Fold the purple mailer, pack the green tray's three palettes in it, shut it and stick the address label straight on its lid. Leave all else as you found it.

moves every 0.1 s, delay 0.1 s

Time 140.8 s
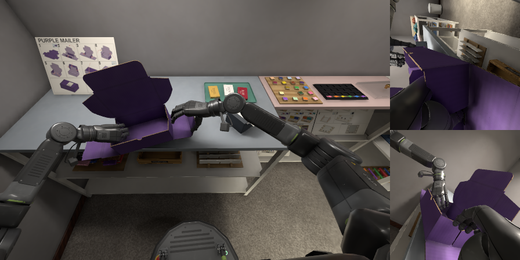C551 R490615354451587506414451512075t517500624i521589626m504589626r488590622l473590609e593591302 L418636357502570572401492510000t517458623i516445626m504450623r488449620l473450609e385605253 E495547

R486521503501493511500t497504501i500499500m500498500r500498500l500499500
R486514501500494506500t501507501m500499499l500499500
R488507500500495502500t502515501i500495500m500497499r500495500l500497501
R489502501501496499500t502524499i499489500m500494499
R488502501500496498500t502531496i499483499m500491499r500495500l500496500
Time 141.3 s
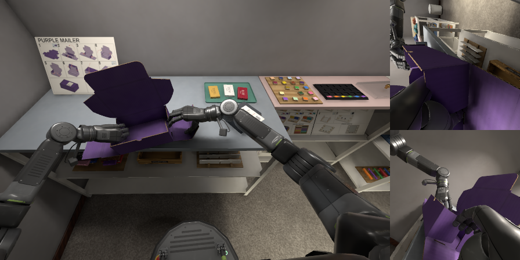C551 R484622355440580501420440501057t515513625i521584626m504586625r488586621l473588609e582601300 L419636357502570572401492511000t517457623i516444626m504450623r488449620l473450609e385605253 E495547

R486501501500495497500t502528494i500483498m500488499
R485501502500495497500t501517496i500487498m500489500r500495500l500495500
R485500501500496497500t500499500i500497499m500495500
R485502501t499491503i500503501m500500501l499499500
R487502499500501498500t499488503i500506501l499500500
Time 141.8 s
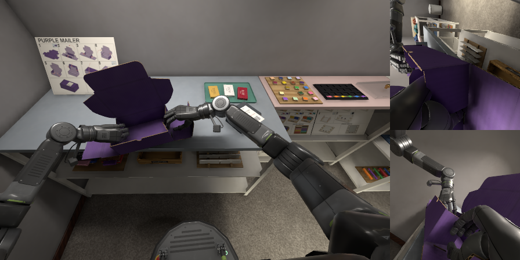C551 R478622355443582498418443496019t516536621i520567624m504574624r488580622l473581610e576600304 L418636357502570572401492511000t517457623i516444626m504450623r488449620l473450609e385605253 E495547

R490502499500503499500t499486503i500508502m500503501r499499500l499500500e499498502
R495500499t499485502i500508501m500503501r499498500
R498500500
Ri501505500r500499500
Rt500495500
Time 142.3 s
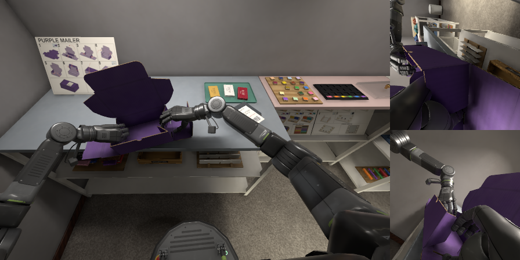C551 R475622355444583499417444498044t515518624i521577625m504578626r487579622l473581610e575599305 L419636357502570572401492511000t517457623i516444626m504450623r488449620l473450609e385605253 E495547

Rt500495500i501503500
hold
Rt500496500
R500501499
hold
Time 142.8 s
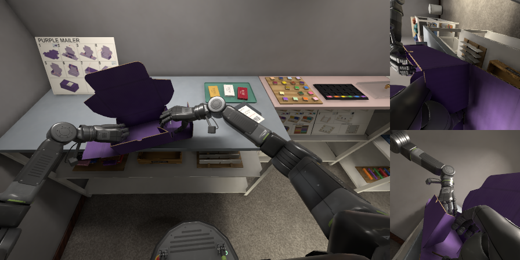C551 R475622355444583499417444498048t515515624i521580625m504578626r487579622l473581610e575599305 L419636357502570572401492511000t517457623i516444626m504450623r488449620l473450609e385605253 E495547

Rt500497501i499500500
hold
Ri500499500
Rt500499500
hold
Ri500499500 L500512498502502500500
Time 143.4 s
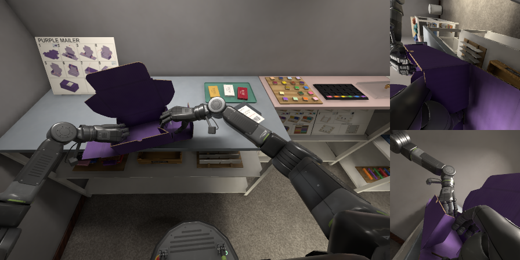C551 R475623354444583499417444498049t515514625i521579625m504578626r487579622l472581610e575599304 L419636357502570571401492511000t517457623i516444626m504449623r488449620l473450609e385605253 E495547

L500512498501502502500
R499496500 L501512498501502504500
R499490500t501500500 L501512498500502506500
R499481501t500501500 L502512498500502506500
R500473502t500502500 L502512498500502507500
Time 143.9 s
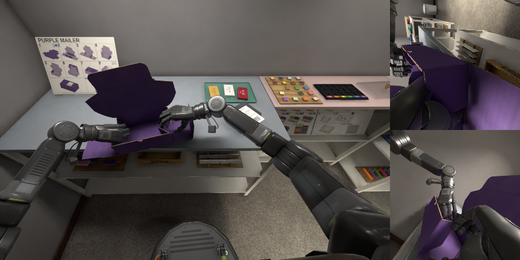C551 R475619354444583499417444498049t515514625i521578625m504578626r487579622l472581610e576598305 L419636357498571571402485512000t517457623i516444626m504450623r488449620l473450609e385604254 E495547

R501464504 L502512498500502507500
R502455505 L502512498499501507500
R502453507e505475513 L502512498499501506500
R502458506 L501512498500502506500
R501472504 L501512498500502504500
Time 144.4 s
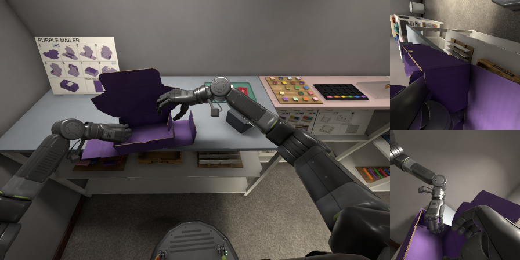C551 R476599357444583499417444498047t515515625i521578625m504578626r487579622l472581610e578588310 L420636357490571569404474512000t517457623i516444626m504450623r488449620l473450609e385602256 E495547

R500485502
hold
hold
hold
R499509502500499496500
R498520505500497492500
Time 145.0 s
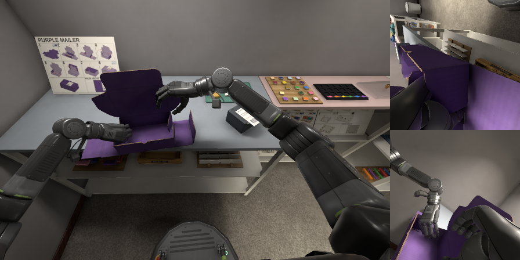C551 R476596357446584499416446498047t515515625i521578625m504578626r487579622l472581610e578586311 L420636357489571569405473513000t517457623i516444626m504450623r488449620l473450609e385602256 E495547

R496531507501495488500
R494536508502494485500l500499500
R494539509502494484500
R495539508501495484500
R496538506501497485500
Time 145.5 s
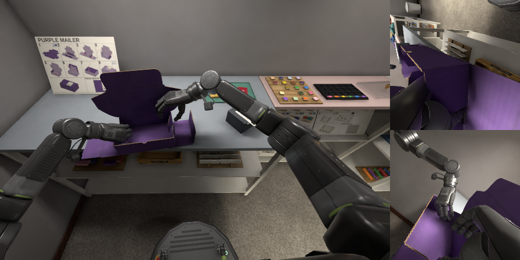C551 R474614361467594496406467489047t515515625i521578625m504578626r487579622l473580610e567583315 L420636357489571569404473513000t517457623i516444626m504450623r488449620l473450609e385602256 E495547

R497534504502498487500e482495504
R499528502502499490500e488497502
R500522501502500493500e492499501
R504513501501500496500
R509505501500500498500
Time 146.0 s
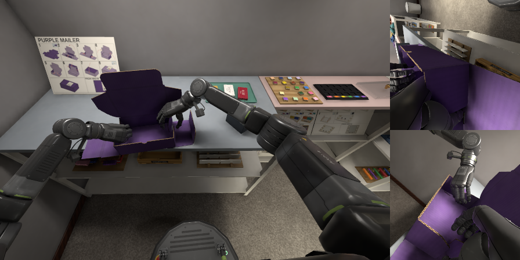C551 R475628362482598498403482486047t515515625i521578625m504578626r487579622l473580610e561583316 L420637357489571569404473513000t517457623i516444626m504450623r488449620l473450609e385602256 E495547

R515500503
R517499503
R516499503
R513498503t500498500i500503500m500502499r500503500l500503500
R509493502500500499500
